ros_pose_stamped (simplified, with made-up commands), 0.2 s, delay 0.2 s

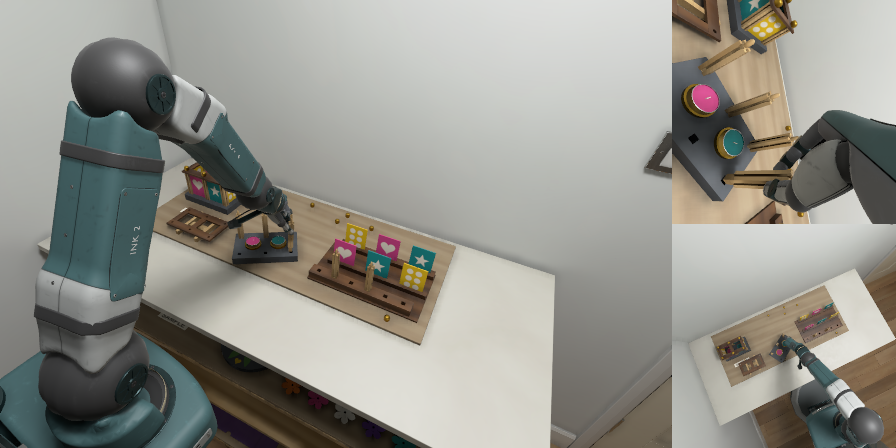R 586 105 119, 27 -29 -92, 78 63 3, 2, tips 15 35 124, 16 58 125, 7 45 63. Base. Camera -7 -368 724, 69 39 -62, 52 -85 4
pose: {position: {x: 0.5857, y: 0.1052, z: 0.1186}, orientation: {x: 0.424, y: 0.883, z: -0.075, w: 0.189}}
gripper: {position: 0.0021}
thumb: {thumb_x: 0.0154, thumb_y: 0.0346, thumb_z: 0.1244}
index: {index_x: 0.0159, index_y: 0.0583, index_z: 0.1253}
middle: {middle_x: 0.0065, middle_y: 0.0451, middle_z: 0.0626}
base: {forward: 0.0000, left: 0.0000, turn_left: 0.000}

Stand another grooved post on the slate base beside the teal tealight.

pose: {position: {x: 0.5861, y: 0.1041, z: 0.1168}, orientation: {x: 0.421, y: 0.882, z: -0.071, w: 0.202}}
gripper: {position: 0.0005}
thumb: {thumb_x: 0.0163, thumb_y: 0.0467, thumb_z: 0.1208}
index: {index_x: 0.0176, index_y: 0.0474, index_z: 0.1216}
middle: {middle_x: 0.0065, middle_y: 0.0451, middle_z: 0.0625}
